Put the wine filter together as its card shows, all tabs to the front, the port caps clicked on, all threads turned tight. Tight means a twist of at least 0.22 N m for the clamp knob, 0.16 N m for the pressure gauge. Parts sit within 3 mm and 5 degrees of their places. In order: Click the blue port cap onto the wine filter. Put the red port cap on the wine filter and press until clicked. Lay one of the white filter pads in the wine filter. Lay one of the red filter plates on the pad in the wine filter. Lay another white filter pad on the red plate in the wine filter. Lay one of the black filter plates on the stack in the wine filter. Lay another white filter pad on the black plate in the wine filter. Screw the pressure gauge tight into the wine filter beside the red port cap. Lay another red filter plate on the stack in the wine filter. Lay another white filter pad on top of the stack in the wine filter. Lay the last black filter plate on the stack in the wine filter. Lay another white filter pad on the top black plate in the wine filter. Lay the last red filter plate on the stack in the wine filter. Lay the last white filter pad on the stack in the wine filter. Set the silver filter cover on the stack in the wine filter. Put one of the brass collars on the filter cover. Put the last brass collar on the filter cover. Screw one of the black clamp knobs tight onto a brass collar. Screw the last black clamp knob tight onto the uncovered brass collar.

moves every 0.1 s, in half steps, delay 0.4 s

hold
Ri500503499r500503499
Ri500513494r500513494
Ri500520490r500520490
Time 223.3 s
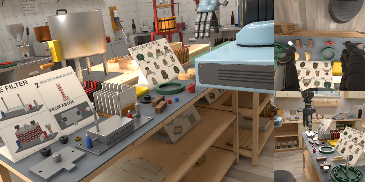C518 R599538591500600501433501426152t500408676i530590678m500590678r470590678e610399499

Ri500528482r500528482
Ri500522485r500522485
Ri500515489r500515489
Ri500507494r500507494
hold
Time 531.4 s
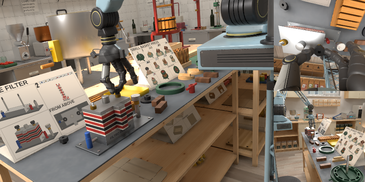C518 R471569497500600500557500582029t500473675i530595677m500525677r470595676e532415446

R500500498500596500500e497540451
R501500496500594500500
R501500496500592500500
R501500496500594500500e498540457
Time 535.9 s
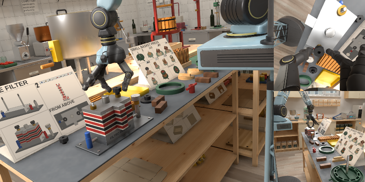C518 R470569496500600501401500517044t500465676i530625657m500532678r470625657e533405474

R500500500498386500500
R502500500498386500500e499498547
R502500500498388500500
R502500498500388500500
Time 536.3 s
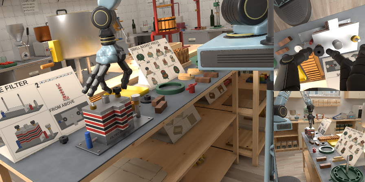C518 R470569496500600501420500440044t500465676i530625657m500532678r470625657e533404484

R502500500500386500500
R502500502498386500500
R502500502498388500500
R500500502500388500500e501504547
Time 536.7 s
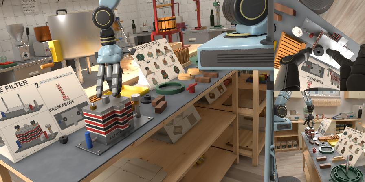C518 R470569496500600500488500401044t500465676i530625657m500532678r470625657e534403494

R500500500500386500500
R502500500498388500500
R502500502498394500500e503510549
R502500502500428500500
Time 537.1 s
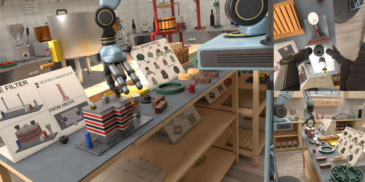C518 R471569496500600500564500423044t500465676i530625657m500532678r470625657e534404505

R500500500500468500500
hold
hold
Rt500501500
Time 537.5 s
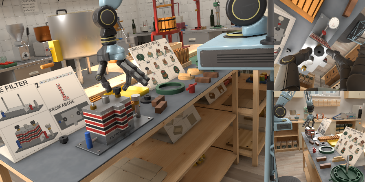C518 R471569497500600500600500490044t500465676i530625657m500532678r470625657e534405515

R500498498500504500500t500504500m500496500
R500500498500506500500t500508500
R500500500500510500500t500505500m500496500
R500500500500526500500t500505500m500496500
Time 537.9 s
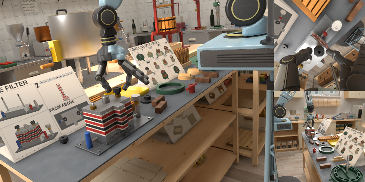C518 R471569497500600500600500497044t500465676i530625657m500532678r470625657e534406517

R500500500500546500500t500499500m500496500
R502500500500576500500t500499500m500496500
R502500500500600500500t500505499i500499501m500494499
R500500498502610500500t500514496i500494505m500483494r500496503e499490443
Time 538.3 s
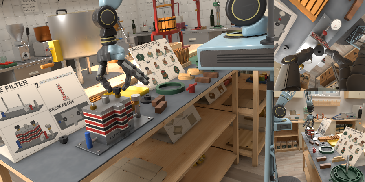C518 R471569496500600500600500491035t500470676i530625657m500528678r470625657e534406516

R498500498502612500500t500523492i500493506m500472488r500493506
R498500498500612500500t500523492i500493506m500470487r500493506
R498498498500612500500t500524491i500492506m500470487r500492506
R498498498500612500500i500492506r500492506e500496445
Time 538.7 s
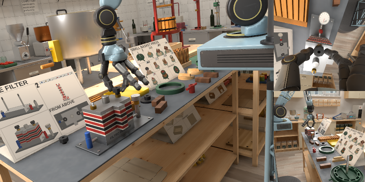C518 R471569496500600500578500438033t500469676i530624657m500526678r470624657e534404510

R498498498502612500500t500523492i500492506r500492506
R498498498502612500500t500522492i500492505r500492505
R498498498500612500500i500492505r500492505
R498498498500612500500
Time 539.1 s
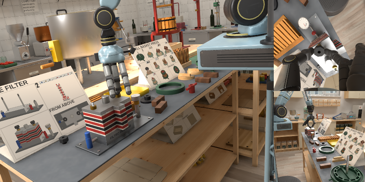C518 R471570496500600500510500400030t500472676i530615665m500525677r470615665e534403500

R498498498500612500500i500493504m500470488r500493504
R498498498502612500500e498504445
R498498498502612500500
R498498498500612500500i500497501m500471488r500497502
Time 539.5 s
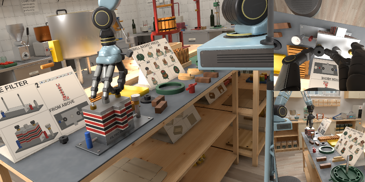C518 R470570497500600500435500424030t500471676i530606671m500525677r470606671e533403490

R498498500500612500500e498510445
R500498500500612500500i500498501
R500498498500612500500t500521492i500496501r500500499
R500498498500610500500
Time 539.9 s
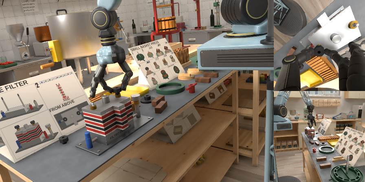C518 R470570497500600500400500494030t500471676i530600674m500525677r470600674e533404480

R500498498500608498500
R500498498500608498500m500472488r500496501e497522438
R500498498500608500500
R500498498500606500500
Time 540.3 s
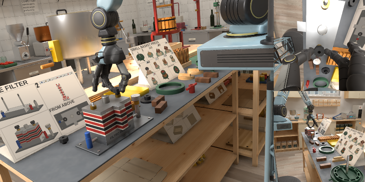C518 R470570497499600500426500568030t500472676i530596676m500525677r470598675e532406469

R500500498500606500500
R500500498500606498500e495528438
R500498498500604498500
R500498498500602500500m500470488
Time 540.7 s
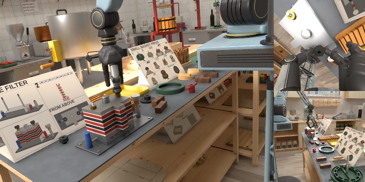C518 R471570497500600500485500599030t500472675i530594676m500525677r470596675e532410458

R500498498500600500500e498532445
R502498498500598500500
R500500498500596500500e498536445
R502500498500596500500
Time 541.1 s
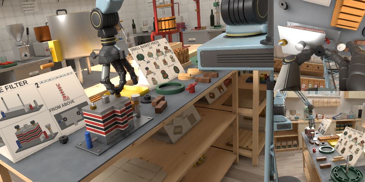C518 R471570497500600500564500577030t500473675i530594676m500526677r470595676e531415446

R500498498500596500500
R501500496500596500500e497538453
R501500496500594500500
R501498496500594500500e498542455
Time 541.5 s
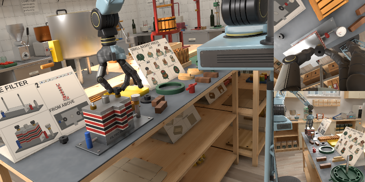C518 R471570497500600500598500518030t500473675i530594676m500526677r470595676e531422435

R501498496500584500500
R501498496500552500500
R501500496500520500500
hold
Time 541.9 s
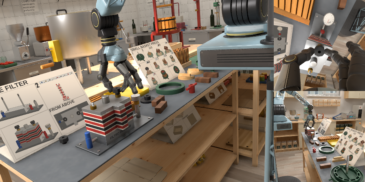C518 R471570497500600501588500452030t500472675i530594676m500526677r470595676e530430425

hold
R500500500500500500500
hold
hold
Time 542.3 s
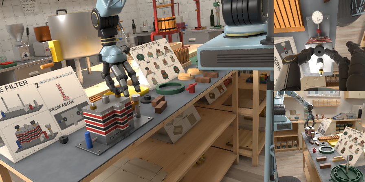C518 R471570497500600500567500426030t500472675i530594676m500525677r470595676e529435420

R500500498
Rt500517495m500476491
R500500498500496500500t500507498m500490497
R501498496500494500500t500499500m500500501
R501500496500494500500m500501500
R500500498500494500500
R500500500500484500500t500500499m500501499
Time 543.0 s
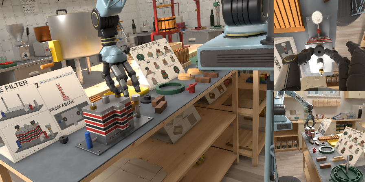C518 R471570497500600500567500426030t500472675i530594676m500525677r470595676e529435420

R502500500500470500500t500498500i500502499m500503500r500502499
R502500500500446500500t500496500m500505500
R502500500500424500500m500504500e500472535
R502500502500410500500t500498500
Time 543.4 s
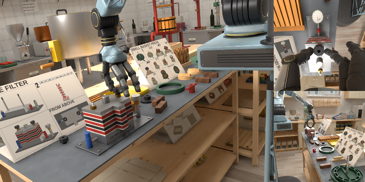C518 R471570496500600500569501428034t500469676i530594676m500527678r470595676e530435420

R502500502500406500500t500499500i500512494r500512494
R502498502500404500500t500499500i500520489r500519489e503462547
R502498502500404500500i500517490m500501500
R500500500500404500500i500517488r500514491
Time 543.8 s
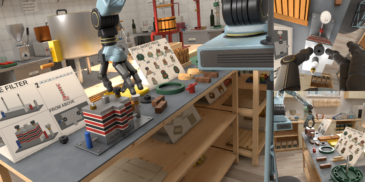C518 R471570496500600500590501456040t500467676i530596675m500531678r470596675e530430425

R500500502500404500500i500511491r500510493e501468551
R500498502500402500500i500509493r500509493
R500498500500400500500
R500498500498398500500e502472555
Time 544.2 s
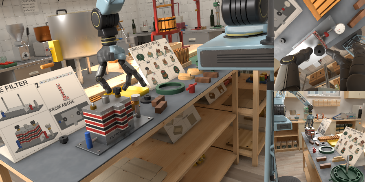C518 R471570497500600500597500523042t500466676i530612667m500532678r470612666e531422435

R500500502498396500500
R500500502500396500500r500501499
R500498500500396500500
R500498500500394500500
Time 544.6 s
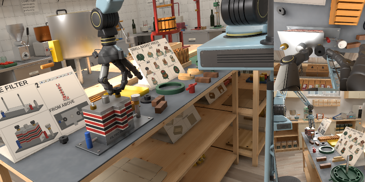C518 R471570497500600501559500580043t500466676i530624657m500532678r470623658e531416445

R498500502498392500500e500482553
R500500500498392500500
R500500500498390500500
R500498500500390502500
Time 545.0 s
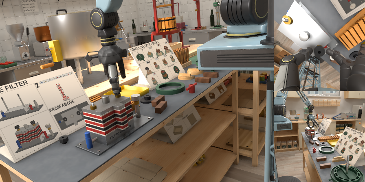C518 R471570497500600501489499599043t500466676i530625657m500532678r470624657e532410457

R500498500500392502500
R502500500500392500500
R500500500498390500500e499492547
R500500500498390500500
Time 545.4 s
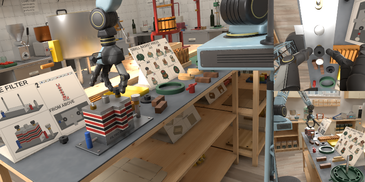C518 R470570497500600500422500563043t500466676i530625657m500532678r470625657e532407468

R502500500500388500500
R502500500500386500500
R500498500500386500500
R500498500498386500500
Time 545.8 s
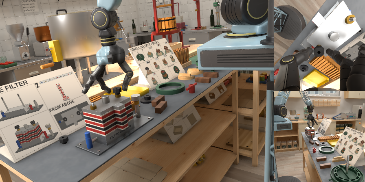C518 R470570496500600500401500489043t500466676i530625657m500532678r470625657e533404479

R502500500498386500500
R502500500500410500500
R500500500500454500500
hold
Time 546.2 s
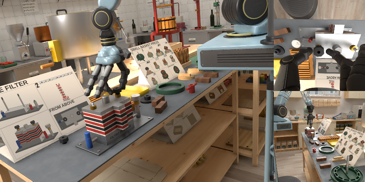C518 R470570496500600500432500427043t500466676i530625657m500532678r470625657e533403489

hold
hold
Rt500503500m500497500
R502500500500502500500t500504500m500494500
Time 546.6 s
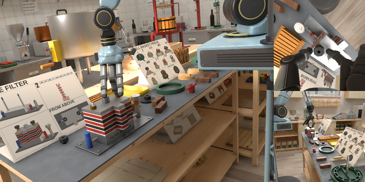C518 R470570496500600500497500400043t500466676i530625657m500532678r470625657e533403497

R500500500500504500500t500504500m500495500
R500500500500510500500t500504500m500496500
R500500500500526500500t500499500m500496500e499500482
R500500500500548500500
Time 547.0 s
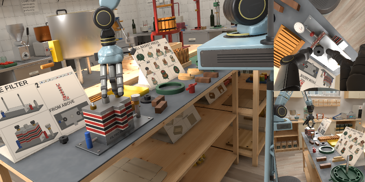C518 R470570496500600500496500400041t500467676i530625657m500531678r470625657e533403497

R500500500500578500500t500504499m500495499r500499501
R500500500500600500500t500514496i500495504m500484494r500494505
R500500500500612500500t500522493i500493506m500473489r500493506
R500498500502614500500t500523492i500493506m500469487r500492506e498504445
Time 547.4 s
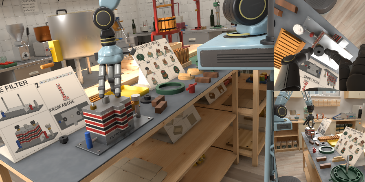C518 R470570496500600500488500401035t500469676i530625657m500527678r470625657e533403496

R500498500502614500500t500523492i500492506r500492506
R500498500500614500500i500492506m500469487r500492506
R500498500500614500500i500492506r500492505e498508445
R500498500500614500500i500492505r500492505
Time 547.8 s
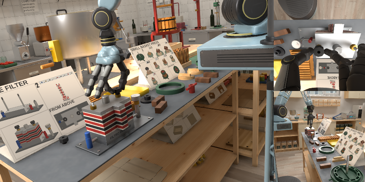C518 R470570497500600500423500436031t500470675i530620661m500525677r470619661e533404488

R500498498500612500500i500492505r500492505
R500498500500610500500i500492505r500492505
R500498500500608498500i500492504r500492505e499516441
R500498498500608498500r500492504
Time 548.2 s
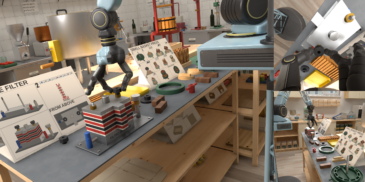C518 R470570497500600500401500513031t500470675i530611668m500525677r470610668e532405477

R500498498500608500500
R500498498500610500500i500495502
R500498498500608498500r500497501e497524438
R500500498500606498500
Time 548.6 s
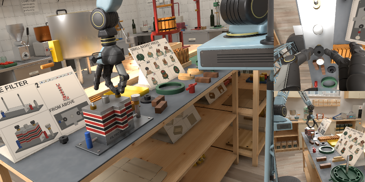C518 R470570497500600500439500579031t500471675i530601674m500525677r470601674e532407467

R500498498500594500500
R500498498500574500500
R500498498500560500500
R500498498500556500500e498518465
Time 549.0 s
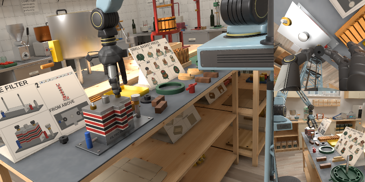C518 R471570497500600500503500600031t500471675i530596675m500525677r470596676e531411455

R500498498500554500500
R500498498500554500500
R500498498500554500500
R500498498498556500500
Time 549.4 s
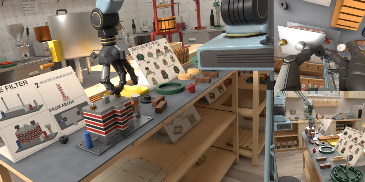C518 R471570497500600500560500580031t500472675i530595676m500526678r470594676e531415446

R500498498498556500500e500520469
R500498498500556500500
R501498496500554500500
R501498496500554500500
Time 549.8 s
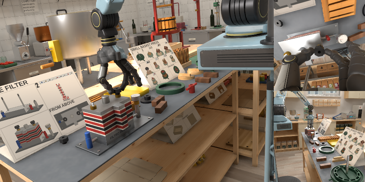C518 R471570497500600501586500551031t500472675i530595676m500526678r470594676e531419439

R500498498500556500500
R501498496500556500500
R501498496500556500500e499522471
R501498496500556500500t500520493
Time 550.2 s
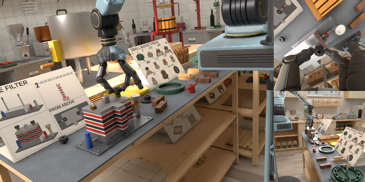C518 R471570497500600500599500514031t500472675i530595676m500526678r470594676e530424433

R501498496500548500500
R501498496500534502500
R500500498500524502500
R500500498500520500500
